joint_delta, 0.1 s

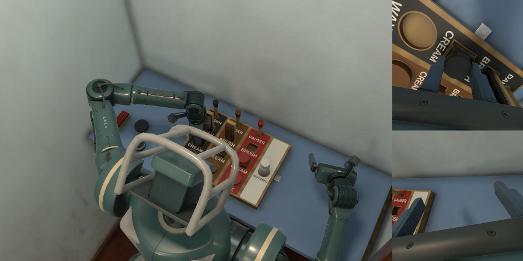R joints 11 28 6 124 -131 78 3, 501 -249 127, 74 40 -54, 35 -92 -19, 110. L joints 94 50 -102 115 89 -80 -4, 410 197 63, 0 -1 -100, 92 38 0, 39. Torso joints 334. Base. Camera -233 -288 1369, 42 33 -84, 52 -85 -7

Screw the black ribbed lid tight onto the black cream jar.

R496499500498499495497500 L491499503498495500235489 T503 B500500500
